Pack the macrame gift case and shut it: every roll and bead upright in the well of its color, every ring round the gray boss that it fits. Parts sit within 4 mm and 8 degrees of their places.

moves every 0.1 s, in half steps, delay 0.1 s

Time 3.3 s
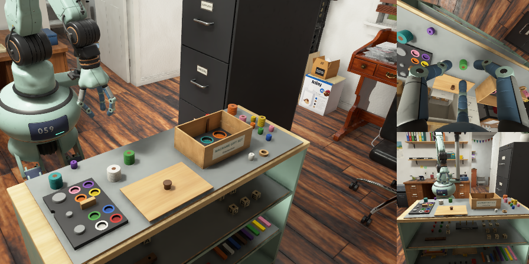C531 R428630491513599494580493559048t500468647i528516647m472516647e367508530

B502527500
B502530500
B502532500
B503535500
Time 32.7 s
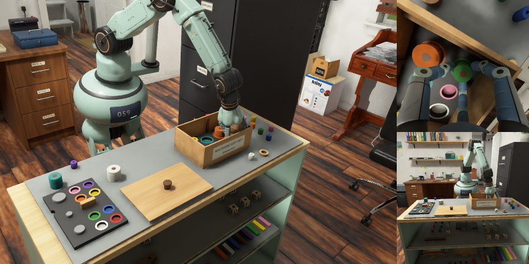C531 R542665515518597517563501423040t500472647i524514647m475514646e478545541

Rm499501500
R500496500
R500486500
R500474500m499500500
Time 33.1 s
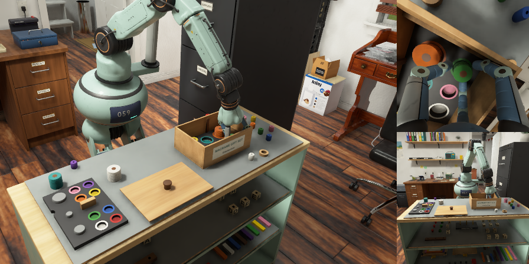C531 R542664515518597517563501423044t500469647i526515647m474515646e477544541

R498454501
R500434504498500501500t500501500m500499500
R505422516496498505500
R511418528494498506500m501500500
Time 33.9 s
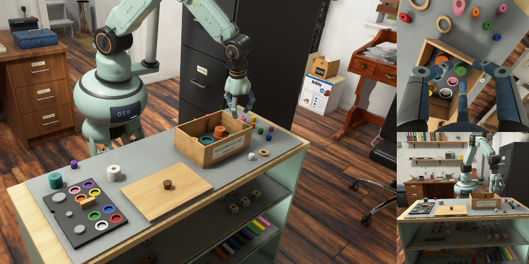C531 R547641529511599510565501424044t500470647i526515647m474515646e474531555

R536520596492500510500
R535532594492498510500
R532542586493498507500
R528548577493498507500
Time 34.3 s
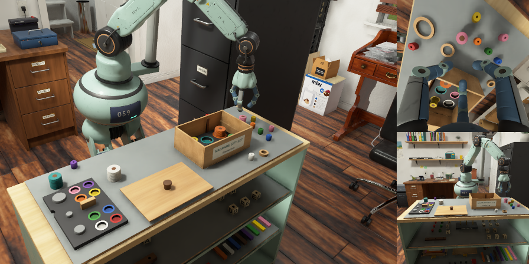C531 R553646547504600504565500424044t500470647i526515647m474515646e479533562

R522552560494498506500
R515550538496498505500
R506538517
R502524506
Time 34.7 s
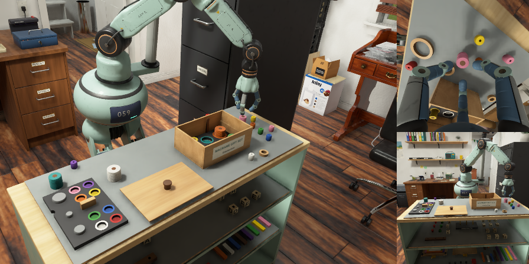C531 R557657558500600500566500425044t500470647i526515647m474515646e489541568

R501512502
hold
R500500500
hold
hold
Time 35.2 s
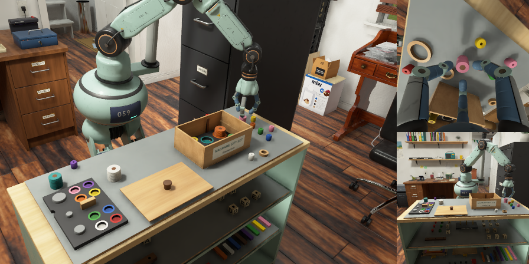C531 R557659559500600500566500425044t500470647i526515647m474515646e489541568

hold
hold
R499510498
R499520498
R499524498
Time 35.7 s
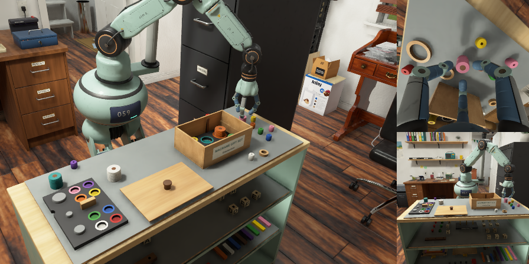C531 R557661558500600501566500425044t500470647i526515647m474515646e490543567

R500522500t500506500i495497500m504498500
R500514500
R500508500t500506500i495497500m504497500
Rt500506500i495497500m504497500
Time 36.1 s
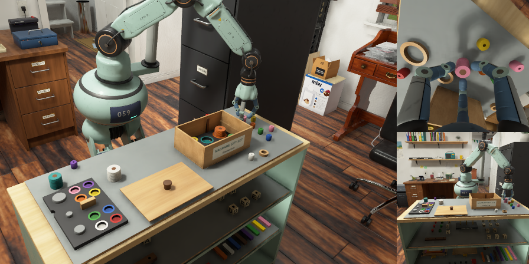C531 R557664558500600500566500425034t500476647i522512647m478513646e491544567

Rt500505500i495497500m504497500
Rt500503500i495497500m504498500
Rt500502499i498499499m501500500
Rt500506497i493496496m505497497
Rt500510496i489493494m510494495
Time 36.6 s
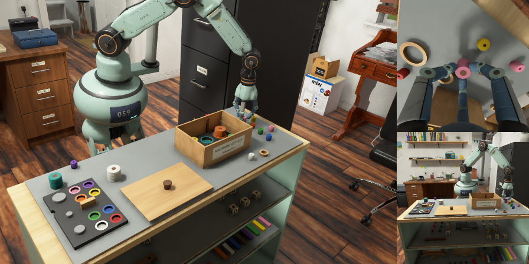C531 R557664558500600500566500425029t500479647i520511648m480512647e491544567

Rt500511495i486491493m513493494
hold
Rt500507497i491494496m509495496
hold
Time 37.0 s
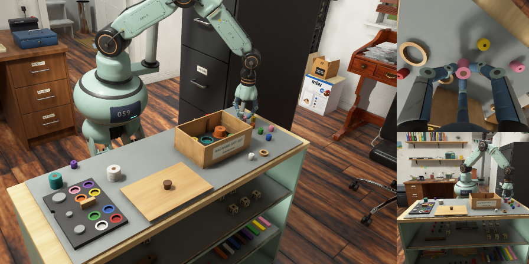C531 R557664558500600500566500425027t500480646i519511647m481511646e491544567

R500498500
R500486500
R499472498
R496452493
R493432485
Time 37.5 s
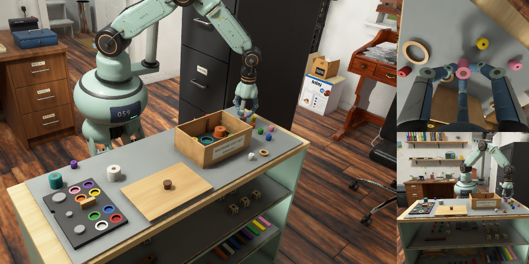C531 R557660558500600500566500425027t500480646i519511647m481511646e489541567

R482422469
R472422449498500501500
R465432432
R461442421
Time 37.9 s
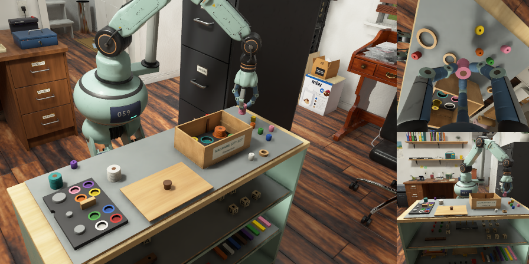C531 R553646552500600500566500425027t500480646i519511647m481511646e482534566

R456460414
R453472409
R452482407
R452490407
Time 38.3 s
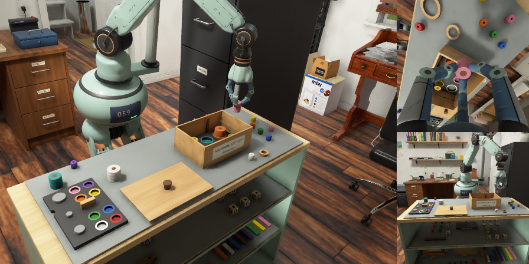C531 R543636531500600500566500425027t500480646i519511647m481511646e472528558

R452504407
R454518411
R462540427
R469556441
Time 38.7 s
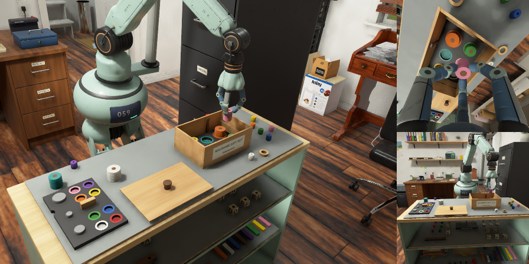C531 R533637511500600500566500425027t500480646i519511647m481511646e469530550

R481562463
R491558479
R497544492i491493496
R499528498
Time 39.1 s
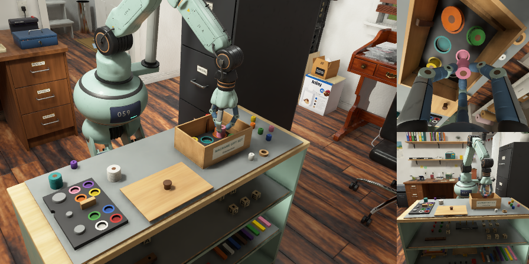C531 R529650504500600500566500425027t500480646i519511647m481511646e472536545

R500512500
R498504501
hold
hold
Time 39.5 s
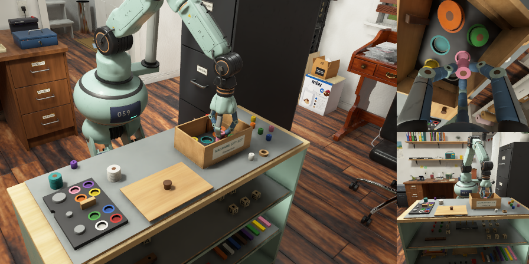C531 R529653504500600500566500425027t500480646i519511647m481511646e472536544

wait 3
R500508500
R501518502
R501528502
R501532502
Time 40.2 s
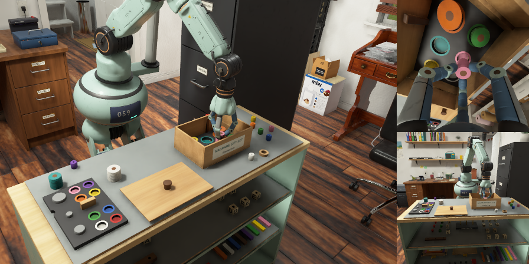C531 R529655504500600500566500425027t500480646i519511647m481511646e474538543

R501530502
R500524500
R500518500
R500514500t500505498i493495497m507497497
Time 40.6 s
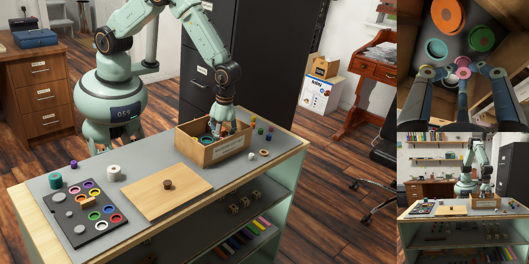C531 R529661505500600500566500425027t500480646i519511647m481511646e475541542

R500510500t500502499i497498499m502499499
R500506500t500499500i501501500m499500500
Rt500497500i503502500m497501500
Rt500495500i504502500m496502500
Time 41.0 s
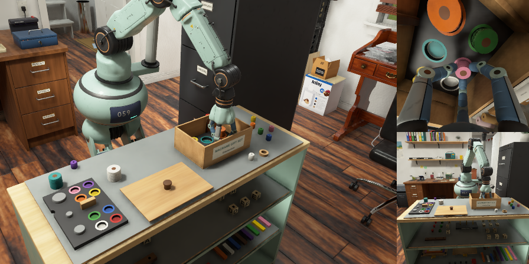C531 R529663505500600500566500425030t500479647i520512647m479512646e476542542

Rt500494500i504502500m495503500
Rm498502500
Rt500498500
R500488500m501500500
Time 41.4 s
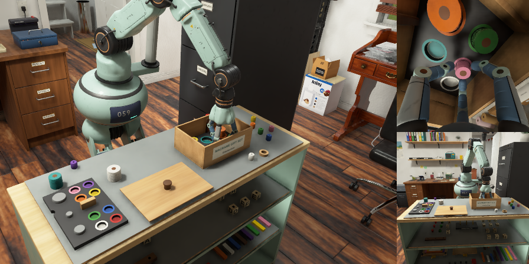C531 R529663505500600500566500425040t500472647i524514647m476514646e476542542

R501474502i500500499
R501458509500498500500
R501446521500494500500t500494500i505503500m495503500
R502444547500488500500t500487500i512507500m488507500
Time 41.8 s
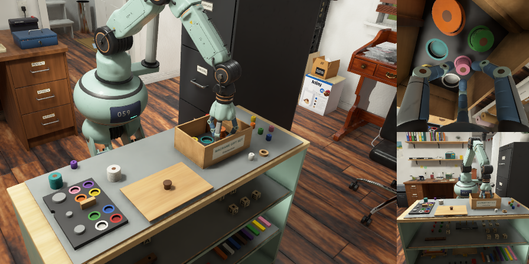C531 R529656506500600500567500426039t500472647i524514646m476514646e473537545

R504448572500484500500
R507456588500482500500
R507464596501480502500t500497500i503502500
R506472598501478502500
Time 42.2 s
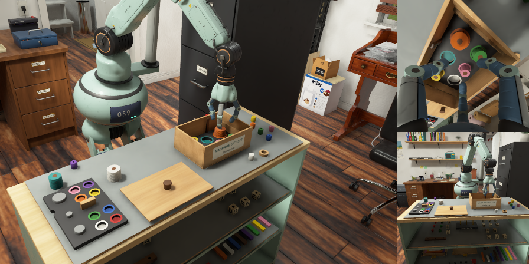C531 R530646522500600499576499435065t500460647i535520647m465520646e469528555

R508478600501478502500
R507482603503478501500
R507486603502478499500
R508498600500478500500
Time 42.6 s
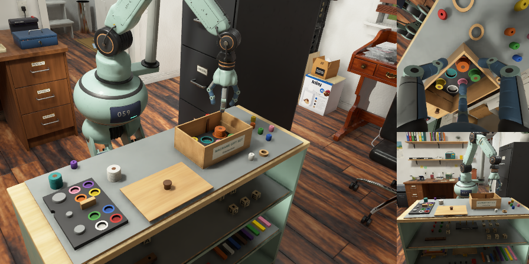C531 R532641544500600500586500448066t500459647i536520647m464521646e467522565

R508512600501478502500
R508532593503478501500
R506550579502480499500
R505568559502482499500
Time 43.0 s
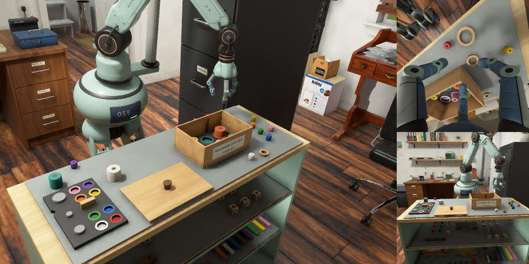C531 R533645564500600499593500463066t500459647i536520647m464521646e471523572

R504580543500482500500
R504574524500486500500
R500562512502490499500
R499540503502494499500
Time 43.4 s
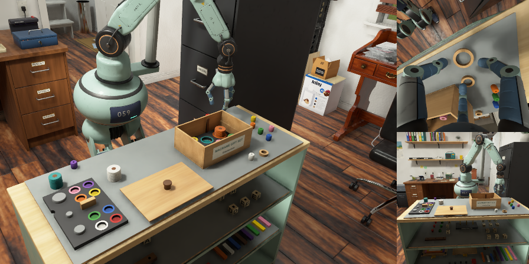C531 R534661572500600499597500474066t500459647i536520647m464521646e481530573

R498524501
R500512500500498500500
hold
hold
